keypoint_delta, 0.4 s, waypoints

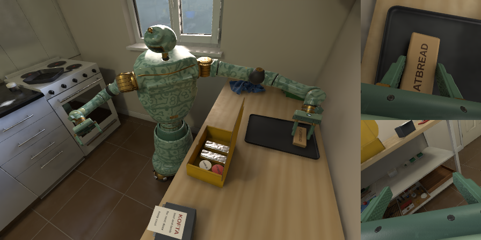R -570 652 679, 65 22 -72, -76 19 -62, 110. L 571 642 602, -30 79 -53, -87 1 50, 54. Base. Camera 670, -5 63 77, 100 7 0

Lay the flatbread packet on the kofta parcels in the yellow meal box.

L500476500505500498497500502 B500500500
